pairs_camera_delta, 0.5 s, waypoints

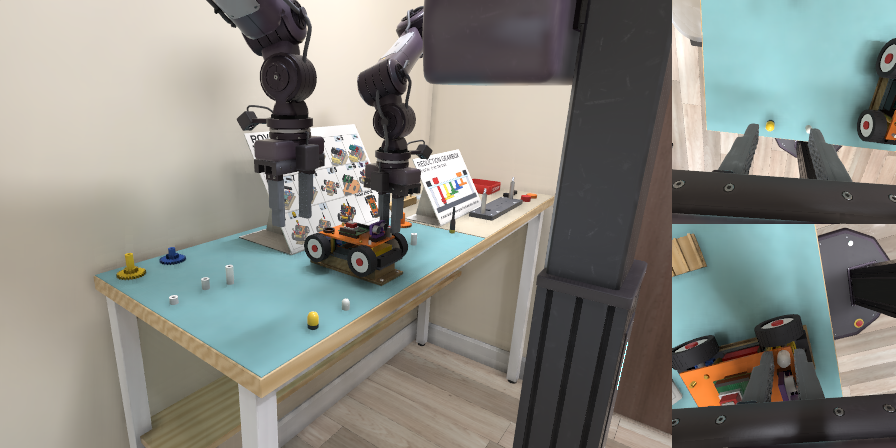R 110 2 900, -1 96 29, 65 23 -73, 21. L -70 -15 705, 0 96 29, 61 -23 76, 52. Base. Camera 364, 1 -96 -29

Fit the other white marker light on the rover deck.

R: position x=+28 y=-74 z=+29 rotation rx=+0.0 ry=+0.0 rz=+0.1 | L: position x=+69 y=+67 z=+27 rotation rx=+0.3 ry=-22.2 rz=-6.5 grip=-24 | base forward=+0 left=+0 turn_left=+0.0
